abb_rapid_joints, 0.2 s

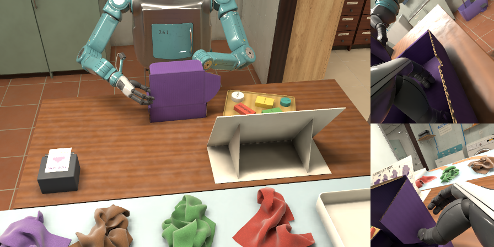R joints 46 33 -27 94 78 -47 41, 602 -101 969, -2 91 -42, 100 4 3, 43, tips 14 18 124, 21 76 125, 4 76 126. L joints 57 19 -49 97 59 -77 -16, 503 11 857, 1 -1 -100, -33 94 -1, 65, tips 15 -6 124, 21 -87 125, 4 -85 125. Torso joints 248. Base. Camera 1879 -30 1866, -77 4 -63, 5 100 0
T_ROB_R: MoveAbsJ [46.3,32.6,-27.3,94.3,77.8,-47.2,40.8], vmax, fine, tool0;
T_ROB_R: g_MoveTo 42.6;
T_ROB_R: Set_thumb [13.9,18.3,124.2];
T_ROB_R: Set_index [21.2,75.7,125.2];
T_ROB_R: Set_middle [4.1,76.2,125.5];
T_ROB_L: MoveAbsJ [57.1,18.8,-48.9,96.9,58.9,-76.6,-15.6], vmax, fine, tool0;
T_ROB_L: g_MoveTo 65.2;
T_ROB_L: Set_thumb [15.1,-5.5,123.7];
T_ROB_L: Set_index [20.9,-86.8,125.4];
T_ROB_L: Set_middle [4.2,-84.7,124.9];
Set_torso [247.5];
Set_base [0.0,0.0,0.0];

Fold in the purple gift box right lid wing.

T_ROB_R: MoveAbsJ [46.7,31.9,-27.7,94.0,77.2,-47.1,41.3], vmax, fine, tool0;
T_ROB_R: g_MoveTo 43.6;
T_ROB_R: Set_thumb [16.4,17.2,124.9];
T_ROB_R: Set_index [21.2,75.8,125.0];
T_ROB_R: Set_middle [4.1,75.9,125.6];
T_ROB_L: MoveAbsJ [56.2,18.9,-49.5,96.0,58.5,-76.0,-16.5], vmax, fine, tool0;
T_ROB_L: g_MoveTo 62.9;
T_ROB_L: Set_thumb [15.2,-7.8,124.0];
T_ROB_L: Set_index [20.9,-86.1,125.5];
T_ROB_L: Set_middle [4.3,-85.8,124.7];
Set_base [-0.1,-0.2,0.0];
